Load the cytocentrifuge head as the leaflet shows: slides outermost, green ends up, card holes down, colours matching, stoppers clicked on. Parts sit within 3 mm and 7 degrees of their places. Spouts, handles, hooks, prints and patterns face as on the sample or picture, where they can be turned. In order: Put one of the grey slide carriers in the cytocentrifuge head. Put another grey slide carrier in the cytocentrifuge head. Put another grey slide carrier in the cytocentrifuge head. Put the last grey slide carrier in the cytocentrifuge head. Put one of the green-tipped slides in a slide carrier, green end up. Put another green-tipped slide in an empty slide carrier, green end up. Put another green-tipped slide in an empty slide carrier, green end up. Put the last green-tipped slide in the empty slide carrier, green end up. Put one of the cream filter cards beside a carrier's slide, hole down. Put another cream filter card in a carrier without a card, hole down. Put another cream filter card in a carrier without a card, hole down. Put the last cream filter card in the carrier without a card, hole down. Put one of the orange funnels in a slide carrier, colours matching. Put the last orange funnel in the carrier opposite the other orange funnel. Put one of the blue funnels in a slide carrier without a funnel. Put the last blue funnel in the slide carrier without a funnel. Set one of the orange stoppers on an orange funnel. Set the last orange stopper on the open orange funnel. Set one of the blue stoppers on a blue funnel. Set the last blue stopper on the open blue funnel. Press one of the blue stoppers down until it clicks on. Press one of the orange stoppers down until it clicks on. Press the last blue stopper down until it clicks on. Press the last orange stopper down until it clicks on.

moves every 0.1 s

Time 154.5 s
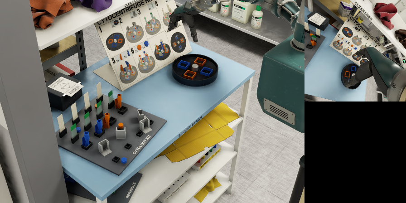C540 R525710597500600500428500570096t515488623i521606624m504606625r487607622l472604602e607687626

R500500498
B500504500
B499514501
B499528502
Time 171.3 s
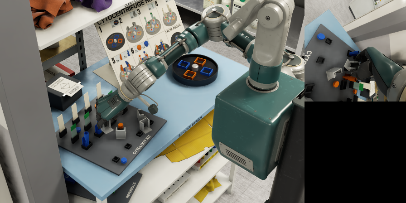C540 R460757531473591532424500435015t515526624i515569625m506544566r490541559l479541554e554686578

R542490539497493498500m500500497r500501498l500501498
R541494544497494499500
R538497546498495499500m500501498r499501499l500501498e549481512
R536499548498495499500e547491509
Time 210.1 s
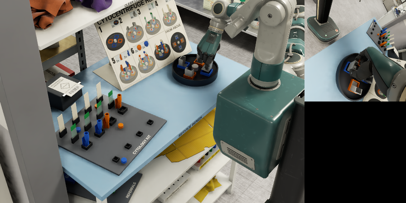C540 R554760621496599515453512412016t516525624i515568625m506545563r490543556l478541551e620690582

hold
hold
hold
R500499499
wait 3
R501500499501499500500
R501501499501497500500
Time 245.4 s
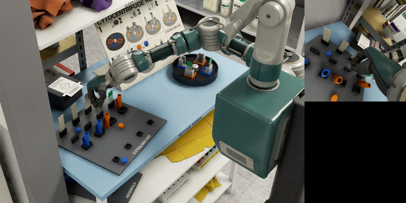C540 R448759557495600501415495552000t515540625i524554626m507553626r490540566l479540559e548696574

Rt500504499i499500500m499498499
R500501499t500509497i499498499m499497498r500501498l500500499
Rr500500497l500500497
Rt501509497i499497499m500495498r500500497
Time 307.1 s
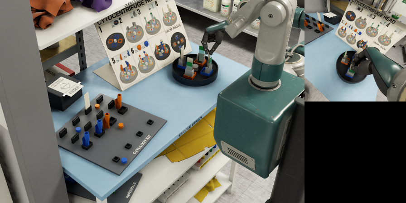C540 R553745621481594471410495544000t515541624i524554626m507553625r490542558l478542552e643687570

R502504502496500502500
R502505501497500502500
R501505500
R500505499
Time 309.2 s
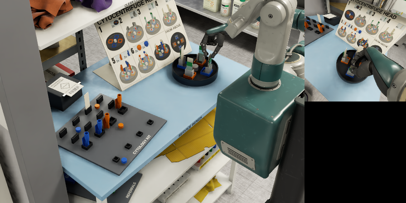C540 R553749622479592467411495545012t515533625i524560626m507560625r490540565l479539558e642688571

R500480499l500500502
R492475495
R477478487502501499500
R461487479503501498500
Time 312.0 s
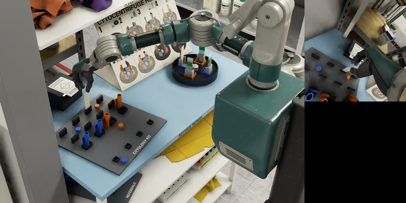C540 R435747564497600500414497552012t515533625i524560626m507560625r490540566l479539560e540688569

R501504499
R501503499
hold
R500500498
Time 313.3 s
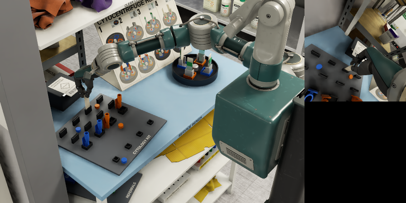C540 R436753564496600501414496551000t515540625i524553626m506554625r490540566l479539560e540690569

Rt501509497i499496498m500498499r500500497l501500497
hold
Rm500497499r500500497l501501497
R501499498t501507498r500500497l501500497
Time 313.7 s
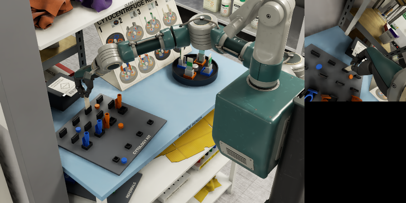C540 R436754564496600501414496551000t515541624i524553625m506554625r490540563l479539556e540691569

R501494498
R500484498r500500497l500500498
R500473499
R509470504500504501500
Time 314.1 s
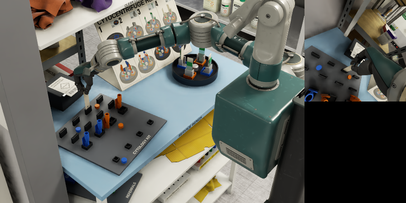C540 R436748564496600501414496552000t515541624i524553625m507554625r490540560l479539554e540688569

R525475515499510501500r500501498l500501499
R540483526498516501500
R549490531498518501500e539489523
R551493531498519502500r500501499l500501499
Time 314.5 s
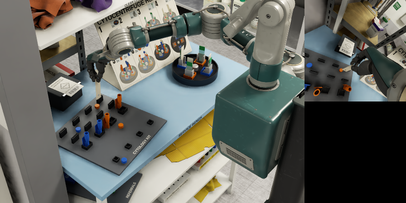C540 R449741573494600500425496566000t515541624i524553625m507554625r490541558l479540553e552684577

R551494531499519502500
R551496531499519502500
R551496532499519502500e543496514
R551496532498519502500
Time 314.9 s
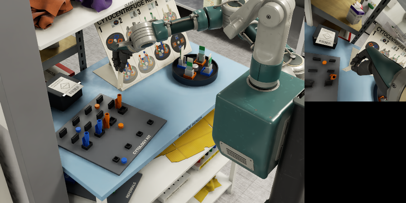C540 R470739586490599500446495584000t515541624i524553625m507554625r490542557l478541552e570682584

R551496531499519502500
R551497531499519502500
R551497531499519502500e542501505
R551496531499519502500e541498502
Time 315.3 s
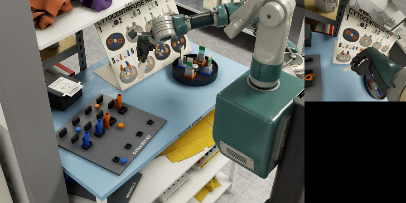C540 R488738597487599501467494594000t515541624i524553625m507554625r490542557l478541552e587682587

R551496531500519502500e539497500
R551496531500519502500
R551494531500519502500
R551496531500519503500
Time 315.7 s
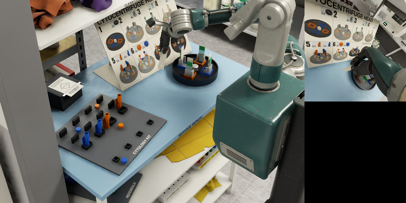C540 R511736612484599505496495600000t515541624i524553625m507554625r490542557l478541552e603682586

R551496531501519503500e536501494
R551497530501518502500
R551497530501518502500
R550499530501519502500
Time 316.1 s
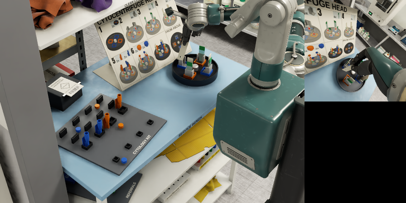C540 R531735625482598510522494597000t515541624i524553625m507554625r490542557l478541552e617683583

R549499531501519503500
R543502527501516502500
R533505521501512501500
R520506513501508501500
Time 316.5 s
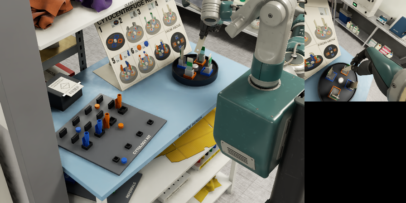C540 R548736637481597515543495590000t515541624i524553625m507554625r490542557l478541552e626685580

R508506506
R502506501
R500504499t502508498m499496498
R500502499
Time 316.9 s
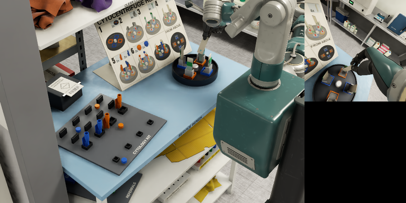C540 R550739639481597516546495589000t515541625i524553625m506554625r490542557l478541552e626685580

hold
hold
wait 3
R501499499500501500500
R502499501499502499500
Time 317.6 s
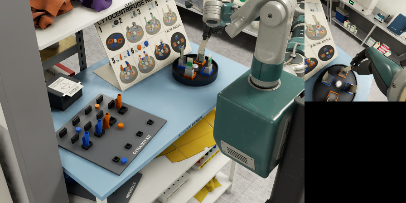C540 R550739639481597516546494588000t515541625i525553625m506554625r490542557l478541552e626685580

R503500503497503499500
R502501503497503499500
R501503501
R501504498
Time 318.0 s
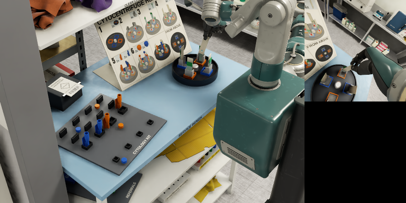C540 R551740640483598513549497587000t515541625i525553625m506554625r490542557l478541552e625685581

R502503498
R501502499500500498500
R498502500499500496500
R495503500498500495500
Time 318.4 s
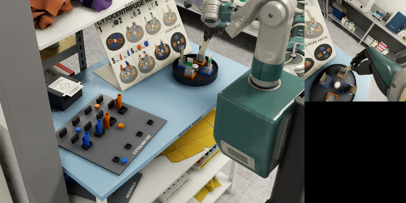C540 R552741640485598513549496587000t515541625i525553625m506554625r490542557l478541552e624686581

R494503500497500495500
R494503501497500495500
R495503501498500495500
R495503501498500495500
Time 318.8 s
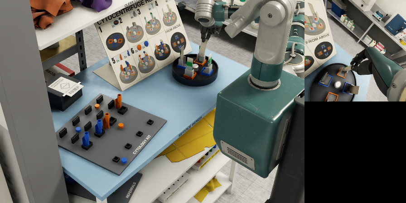C540 R550742641491599509549496587000t515541625i525553625m506554625r490542557l478541552e618686583

R496504500498500495500
R496504501497500495500
R496504501497500495500
R496504500498500496500
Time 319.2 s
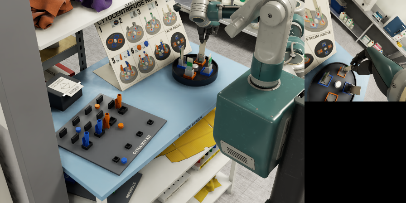C540 R548745642499600505549496587000t515541625i525553625m506554625r490542557l478541552e613686584

R496505500498499496500
R498505500
R499505499500500499500
R500505498
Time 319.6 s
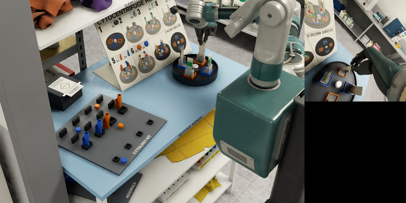C540 R547747643503600503548496588000t515541625i525553625m506554625r490542557l478541552e610687585

R500505498
R500505499
Re498495501
hold
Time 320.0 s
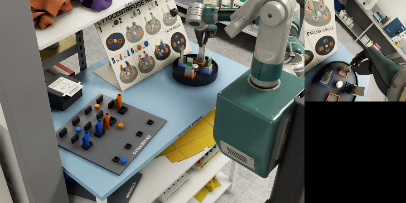C540 R547749643503600504548495588000t515541625i525553625m506554625r490542557l478541552e609687585

hold
hold
hold
Rt501504498i499498499m500498499
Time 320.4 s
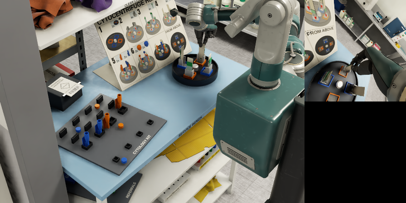C540 R547749643503600504548495588000t515541625i525553625m506554625r490542557l478541552e609686585

Rt500501500i500499500m500499500
Rt500499500i500501500m500501500
Rt500499500i500501500m500502500
Rt500498500i500502500m500503500
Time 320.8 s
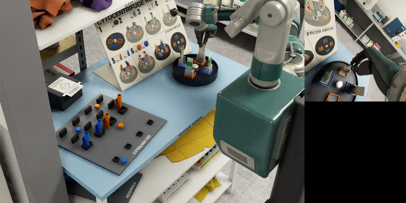C540 R547749643503600504548495588001t515539625i525555626m506556625r490542557l478541552e609686585

Rt500497500i500503500m500503500
Rt500494500i500506500m500505500r500500502l500499502
Rm500503500r500497503l501498503
Ri499503500r500499506l501498505
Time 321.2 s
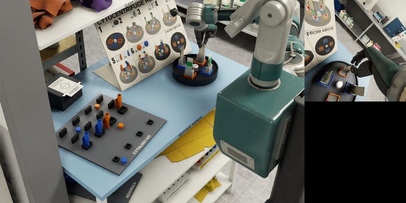C540 R547749643503600504548495588011t515534625i525560626m506560625r490540560l479540554e609686585

hold
Rr500500503l500500503
R500497498r500500502l500500502
R500491498r500500502l500500502
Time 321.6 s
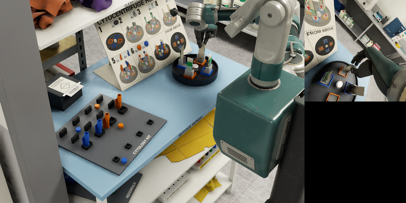C540 R547749642503600504548495588012t515533625i524560626m506560625r490540564l479539558e609686585

R500479498
R500475499
R500483498
hold
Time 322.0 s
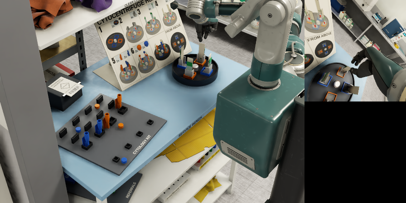C540 R547742642503600504548495588012t515533625i524560626m506560625r490540565l479539559e610684585

hold
hold
Rt500499500i500502500
Rt500491501i500512502m500495496
Rt499475502i498528503m499483478
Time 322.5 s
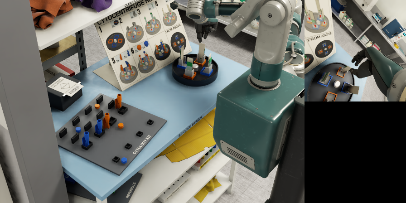C540 R547742642503600504548495587019t515528626i524569627m506556622r490540565l479539559e610684585

Rt500463500i496537500m499484462r500500501
Rt500465497i492531495m500492462
Rt501478496m501500473
hold
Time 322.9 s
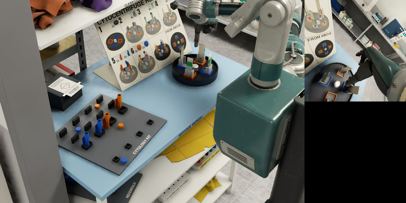C540 R547742642503600504548495588066t515491624i517601625m505544580r490540566l479539559e610684585

hold
hold
R495497493500499500500t500505501i500495500
R488496485500498500500t500511501i500489500
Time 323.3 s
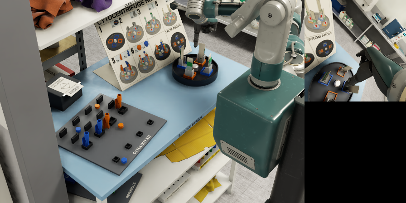C540 R546741641503600504547496588065t515491624i516598626m506544575r490540566l479539559e610684585

R477496474500497500500t500513501i500490500e488497502
R469499466500496500500t500513500i500493499e483498503
R464501460499496500500t500512500i500492499e479498503
R462503457499495501500t500512500i500488500e476500503
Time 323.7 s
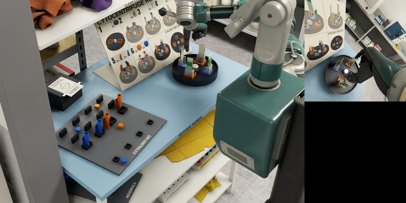C540 R534741628502600503543496590042t515508624i516586625m506544575r490540566l479539559e604683586

R461503456499495501500t500512500i500488500e472502503
R461503456500495501500t500511500i500488500e470502501
R461504455499495501500t500509500i500490500e468503501
R461505456499495500500t500508500i500495500e466504500
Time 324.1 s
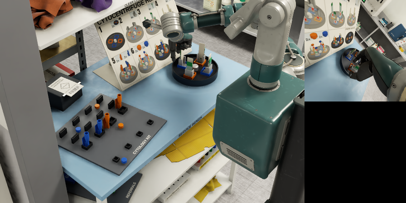C540 R518743611501600503536497593022t515521624i516571625m506544575r490540566l479539559e593683587

R461503456499495500500t500502500i500497500
R461505456500495500500t500503500i499498500
R461504456499495501500t500502499i500495499m500500499r500500499e462504495
R462503456499495501500t500501500i500499500r499500500e460502493
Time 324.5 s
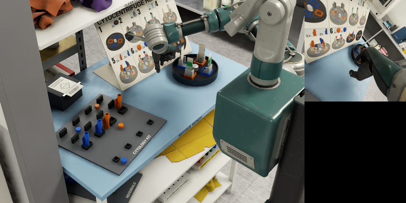C540 R502745594500600502530498595016t515524624i516568625m506544574r490540566l479539559e577685585

R462503456499495501500t500501500e459502490
R461503456500495501500m500500501e458503487
R461504456500494501500
R461504456499494500500i499500500
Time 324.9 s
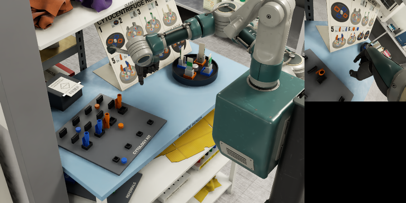C540 R487746576499600502523498597016t515525624i516569626m506543574r490540566l479539559e560686580

R462504456499495500500
R462504456499495501500
R462504456500495501500e458491473
R462505457499495501500e459490470
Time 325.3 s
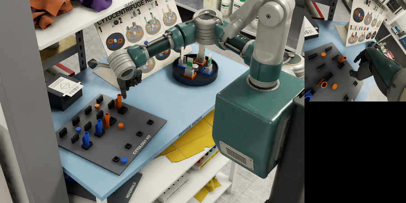C540 R471748560499600501516499599016t515525624i515569626m506543575r490540566l479539559e543688571

R462505458500495501500e463497469
R466509460499495500500e467509469
R473510468500496500500e474510473
R481511478e483508480
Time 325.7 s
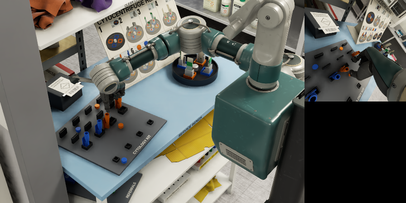C540 R458752545499600500510500600016t515525624i515569626m506543575r490540566l479539559e529688559

R491510488500499501500
R497508496
R501506500
R501503500
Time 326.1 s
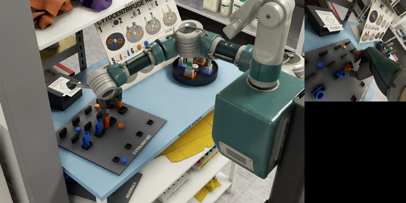C540 R457755544498600500510500600016t515525624i515569626m506543575r490540566l479539559e527690556

R501501499
hold
hold
R501508499t499505500i500494500
R501515500500501500500
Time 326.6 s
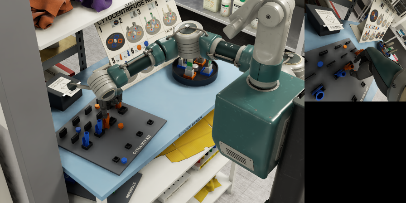C540 R457757544498600500510500600013t515527624i515567626m506543575r490540566l479539559e527691556

R501517500t500505500i501494500
R500511499t500504500i500494500
R500505499t500504500i500494500
Rt500504500i500494500
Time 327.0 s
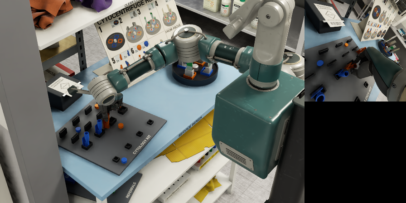C540 R457761544498600500510500599005t515532625i515560626m506544575r490540566l479539559e527694556

Rt500501500i500498500
Rt501505499i501494498m500500499r500500499
Rt501509497i502490496m500500497r500500497l501500497
R500499498t501510497i502490496
R501496498t501512497i502489497m500500497r500500497
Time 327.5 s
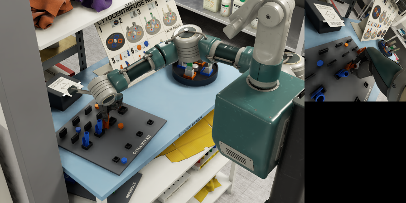C540 R457761544498600500510500599004t515532624i516558625m506544572r490540564l479539557e527694556

R501489498i501490497m500500497r500500497l501501497
R501480499m500500497
R505475506500497501500t501510497m500500497r500500497l500500498
R515475516499491501500m500500497r500501497l500500498e520480524
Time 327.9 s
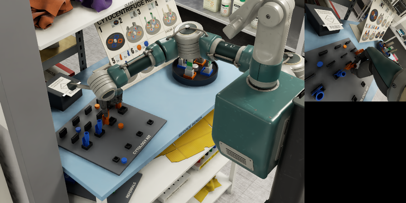C540 R457755544498600500509500600003t515533625i516558626m506544569r490540561l479540554e528691557

R527478528498486500500
R534480536497483500500t501511497m500500497r500501497l500501498
R537483539497481500500
R538484540497480500500m500500497r500501498e561487538
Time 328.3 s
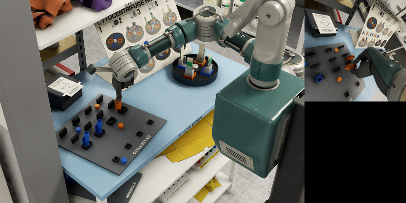C540 R469747557498600496487504599003t515533624i516558626m506544566r490541557l478541552e546684573

R538485539497480500500e563488532
R538486539497480500500m500501498r500502499l500501499e565489526
R537486539497480500500e565493520
R537486540497481499500e566495515
